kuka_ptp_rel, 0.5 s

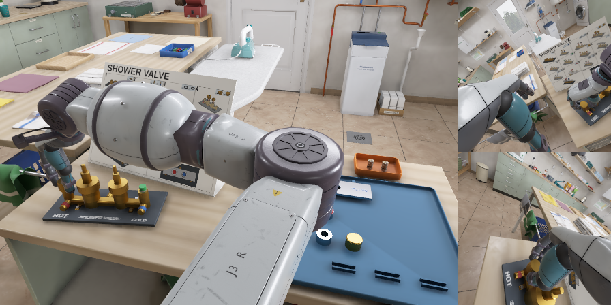R joints 130 20 -88 99 79 -59 26, 726 191 74, 0 0 -100, 55 84 0, 27, tips 21 34 153, 34 81 155, 9 81 155. L joints 132 67 -57 113 81 -98 42, 674 349 314, 0 0 -100, -100 0 0, 119, tips 21 14 152, 30 -130 154, 6 -130 154. Torso joints 273. Camera 165 -341 547, 84 19 -51, 22 -98 -1

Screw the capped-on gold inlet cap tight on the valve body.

R: PTP_REL {A1 1.59, A2 -1.50, A3 -1.77, A4 3.15, A5 -11.08, A6 -6.95, A7 24.98}
R: GRIP(6.7)
R: SET_thumb({thumb_x 3.7, thumb_y 27.1, thumb_z -9.8})
R: SET_index({index_x -2.6, index_y -12.3, index_z -4.6})
R: SET_middle({middle_x -0.9, middle_y -11.3, middle_z -5.5})
L: PTP_REL {A1 -0.11, A2 0.04, A3 -0.06, A4 -0.01, A5 -0.04, A6 0.11, A7 -0.03}
